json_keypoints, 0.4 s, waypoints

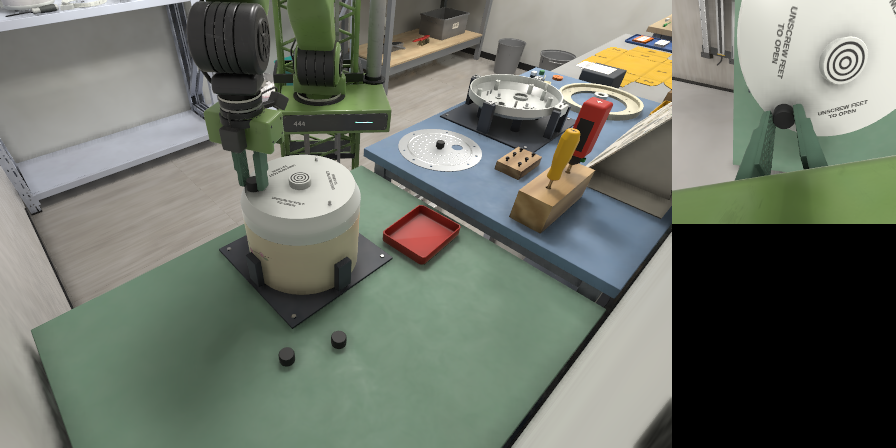R 775 -124 180, 0 0 -100, 40 91 0, 25. Base. Camera 1347 -14 585, -75 4 -66, 5 100 0
{"arm": {"points": [775.3, -124.3, 299.5, 766.3, -144.9, 179.6, 784.4, -104.1, 179.5]}, "base": [0.0, 0.0, 0.000]}

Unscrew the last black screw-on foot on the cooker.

{"arm": {"points": [775.4, -124.2, 299.4, 761.0, -150.8, 179.4, 789.9, -98.0, 179.3]}, "base": [0.1, -0.1, 0.000]}
